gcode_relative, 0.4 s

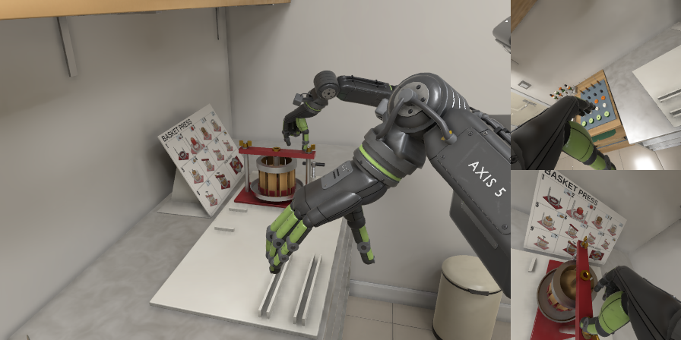R 443 -521 205, -1 1 -100, 75 -66 -1, 35, tips 17 9 125, 15 76 125, 6 44 74, -10 40 66, -21 39 60. L 404 247 318, 0 -1 -100, -100 -1 0, 96, tips 15 12 123, 21 -106 124, 4 -106 125, -13 -107 122, -28 -104 102. Base. Camera 436 693 626, 10 -92 -39, -99 -10 -4

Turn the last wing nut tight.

T1 G91 G1 X-0.8 Y-3.9 Z0.9 A0.0 B0.0 C0.0 S18.0
T1 M100 (thumb) -1.8 7.4 -1.1
T2 G91 G1 X-0.2 Y0.4 Z0.0
M100 (base) -0.1 0.3 0.0
